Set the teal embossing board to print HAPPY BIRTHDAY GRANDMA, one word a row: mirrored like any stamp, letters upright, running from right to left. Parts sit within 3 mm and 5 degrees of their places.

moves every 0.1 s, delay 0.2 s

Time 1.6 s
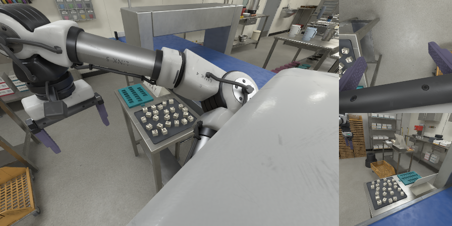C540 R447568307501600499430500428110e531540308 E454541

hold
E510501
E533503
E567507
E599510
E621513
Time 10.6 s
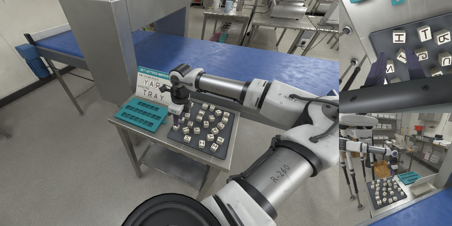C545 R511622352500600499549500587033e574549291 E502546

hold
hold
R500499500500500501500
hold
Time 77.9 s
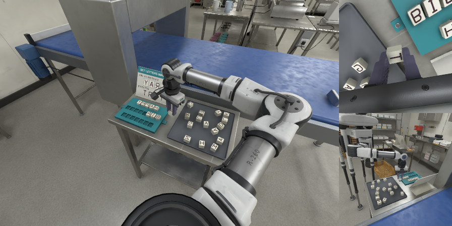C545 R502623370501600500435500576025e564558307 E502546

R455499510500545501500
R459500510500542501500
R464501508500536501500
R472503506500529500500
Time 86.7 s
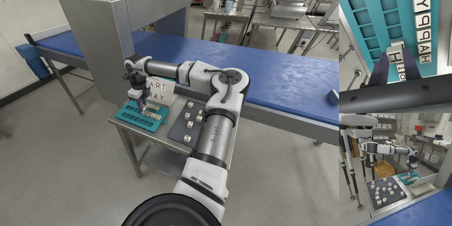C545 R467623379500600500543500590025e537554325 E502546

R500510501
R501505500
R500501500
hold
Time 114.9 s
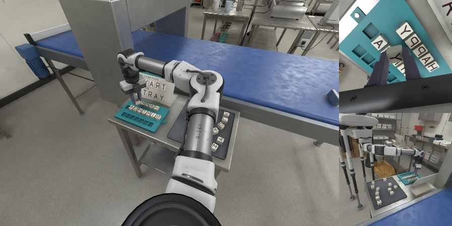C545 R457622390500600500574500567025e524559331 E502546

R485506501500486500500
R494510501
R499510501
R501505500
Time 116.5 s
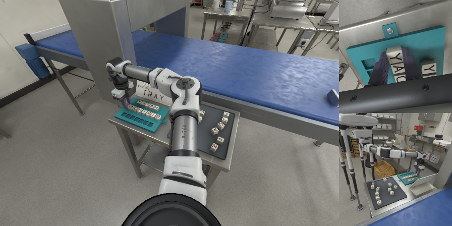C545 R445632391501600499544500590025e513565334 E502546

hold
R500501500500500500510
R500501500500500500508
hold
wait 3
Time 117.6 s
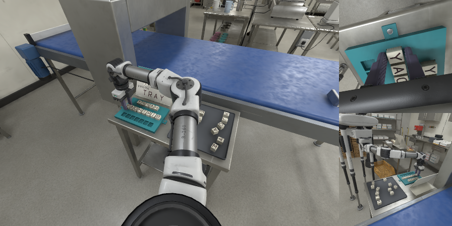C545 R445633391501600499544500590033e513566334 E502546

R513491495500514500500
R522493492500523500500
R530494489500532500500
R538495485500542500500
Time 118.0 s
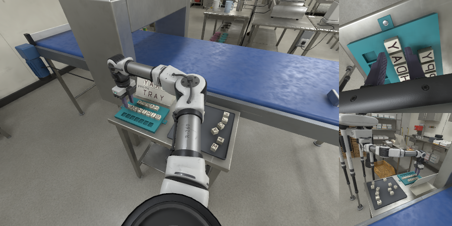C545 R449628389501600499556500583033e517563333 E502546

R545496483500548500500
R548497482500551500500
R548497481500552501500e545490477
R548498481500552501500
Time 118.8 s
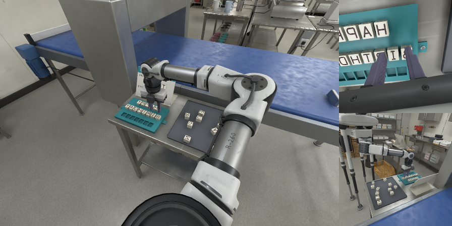C545 R484625375500600500594500466033e551553317 E502546

R548501481500552500500
R548502482499552501500e530501467
R547503483499550501500e529507467
R542505484500544500500e522501470
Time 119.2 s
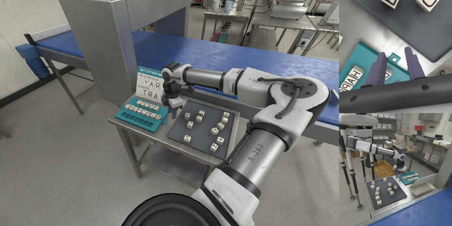C545 R507625366501600500534500406033e564546303 E502546

R534504487500537500500
R525505491500528500500
R517506493499519500500
R508504497499509500500
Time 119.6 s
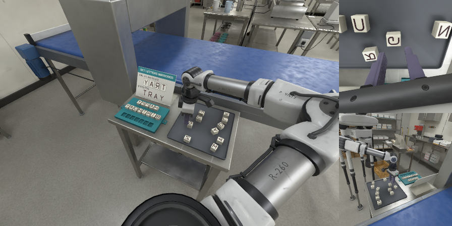C545 R524627359500600500473500404033e574547289 E502546

R503501499500503500500
R500500500
hold
hold
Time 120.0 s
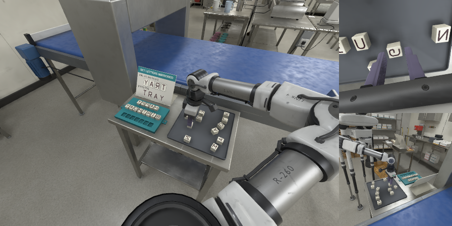C545 R527628358500600500460500408033e576546286 E502546

R500503501
R500507502
R500509502
R500508501
R500507500
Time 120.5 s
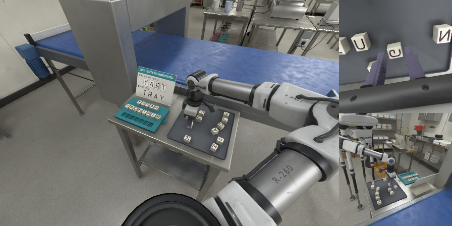C545 R527629358500600500461500408033e576547287 E502546

R500506500
R500504500
R500503500
hold
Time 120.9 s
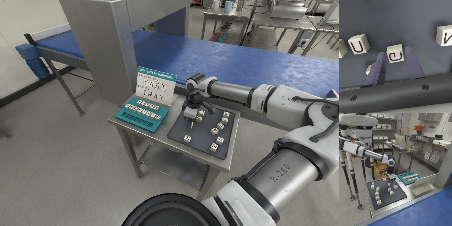C545 R527633359500600500461500408033e576548288 E502546

hold
hold
R500500500500500500467
hold
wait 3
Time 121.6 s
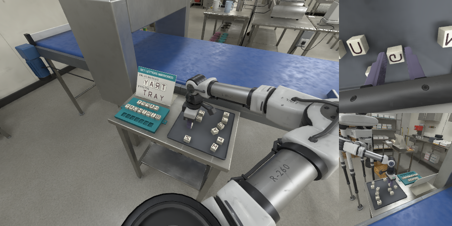C545 R527633359500600500461500408033e576549288 E502546

hold
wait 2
R500497500
R500492500
R500487499
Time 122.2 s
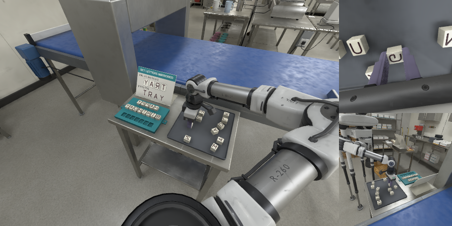C545 R527633359500600500461500408025e576549288 E502546

R500483500
R498485500500497500500
R494490500500491500500
R490494500500482500500
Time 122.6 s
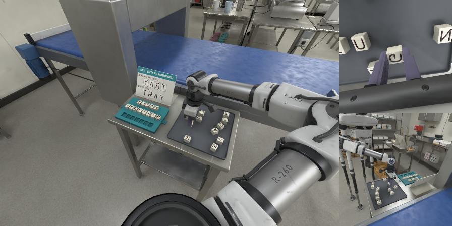C545 R527628359500600500461500408025e576546287 E502546

R485495500500472500500
R480495500500463499500
R475495501500455499500
R472496501500450500500
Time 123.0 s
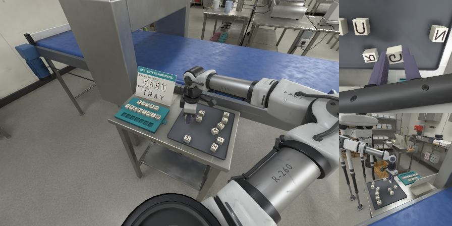C545 R523625359500600500486500401025e575546288 E502546

R472497500500448500500
R472498500500448500500
R472498500500448499500e491513518
R472498500501448499500e491512517
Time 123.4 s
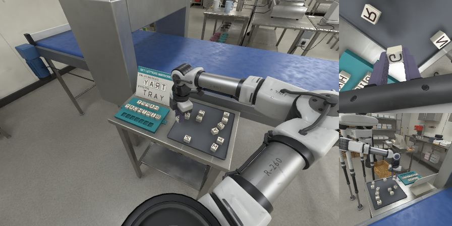C545 R512623359500600500555500416025e572549294 E502546

R472499500500448500500
R472499501500448500500
R473500501500448500500
R473500500501448500500
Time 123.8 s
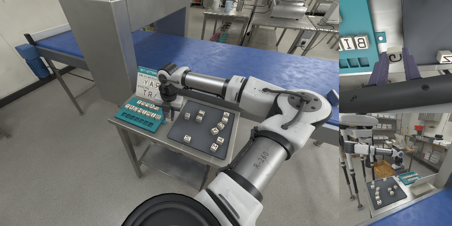C545 R499622359500600500598500479025e568553302 E502546

R472500500500449500500
R474501500500452500500
R478502501500458500500
R483503501501468500500
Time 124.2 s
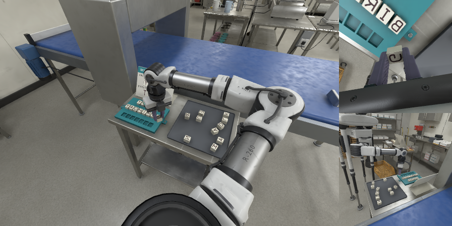C545 R488622359500600500584500554025e562557309 E502546

R487504500501477500500
R492507499500486500500
R497511500
R500510500500499500500
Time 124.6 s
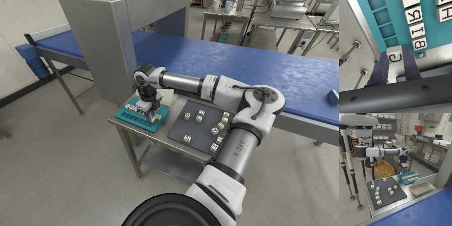C545 R480624360500600500548500588025e557559314 E502546

R500505500
hold
hold
R499504499499500500500
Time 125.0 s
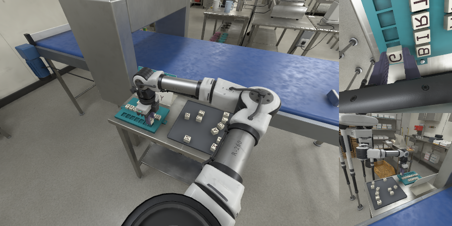C545 R479627360500600500543500590025e556561315 E502546

R498508498499499500500
R499509499
R500507500
R500506500
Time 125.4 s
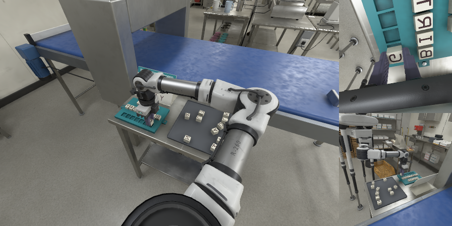C545 R478629359500600499543501591025e556562315 E502546

R500505500
R500505500
R500504500
R500503500
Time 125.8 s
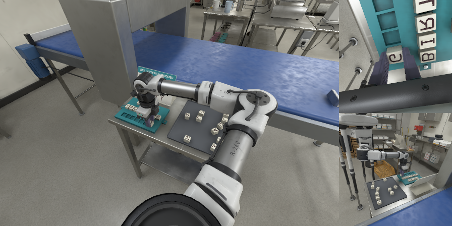C545 R478632359500600499542501591025e556564315 E502546

R500502500
hold
R500501500
hold
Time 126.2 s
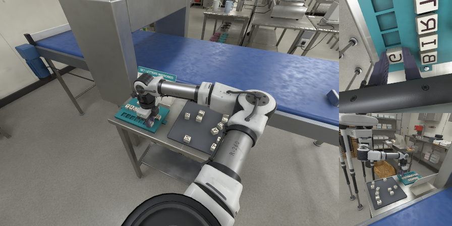C545 R478633359500600499543501591025e556564316 E502546

hold
R500501500500500500510
R500501500500500500508
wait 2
R500496500
R500489500
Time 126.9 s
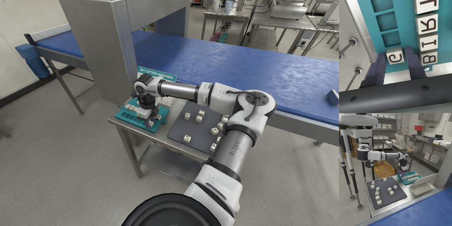C545 R478633359500600499543501591033e556564315 E502546

R502486500500503500500
R505488501500510500500
R510492503500518500500
R515494505500527500500
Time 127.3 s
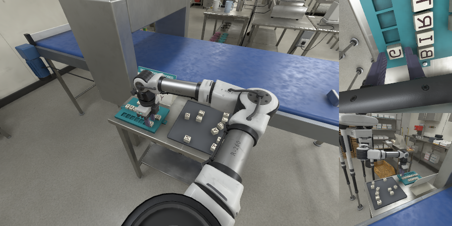C545 R479629359500600499546501589033e556563315 E502546

R520495506500536500500e509495491
R524495507500544500500e511496489
R526495508500549500500
R527496508500550500500
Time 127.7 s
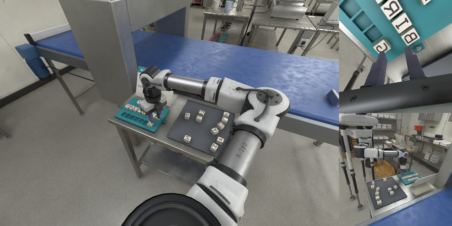C545 R486626361500600500580500560033e559560312 E502546

R527498508499550500500
R527498509500550500500
R527498509500550500500
R527499508500550500500
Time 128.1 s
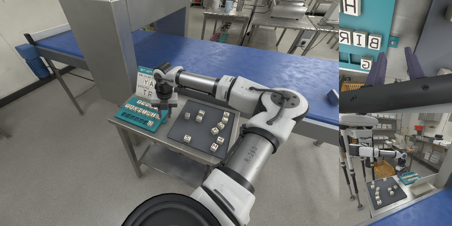C545 R498625365500600499599500489033e564557307 E502546

R527500508500550500500
R527501508500551500500
R526502508500551500500
R527502509500550500500e506497492
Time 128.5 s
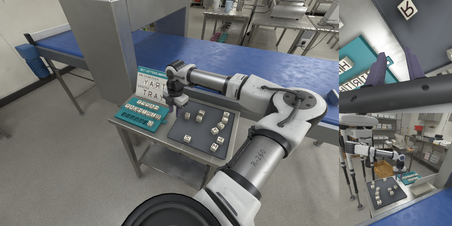C545 R509624368500600500565500424033e567553302 E502546

R525503508500546501500
R522504506500540500500
R517505505500532500500
R511505504501522500500
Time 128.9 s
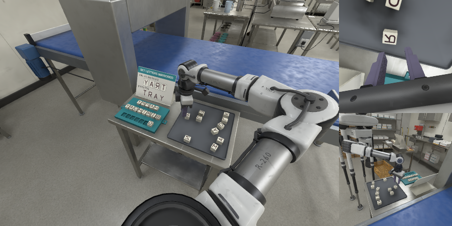C545 R521626371500600500499500400033e570552298 E502546

R507505502500513500500
hold
R500501500500501500500
hold
